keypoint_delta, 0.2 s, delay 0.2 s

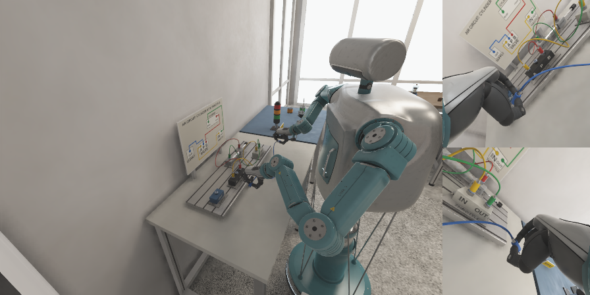R 317 665 1183, -14 95 28, -66 -30 69, 2, tips 18 34 106, 18 58 108, 7 45 63. L 77 626 731, -20 98 9, 75 21 -63, 2, tips 17 -34 107, 18 -58 108, 6 -45 62. Base. Camera 1589, -4 49 87, 100 9 0

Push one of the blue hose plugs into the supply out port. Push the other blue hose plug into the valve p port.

R454484440450492486463493485t502515491i503486491m500499501 L445487483519494552523495541t500493496i501506497m500500501 B500500500
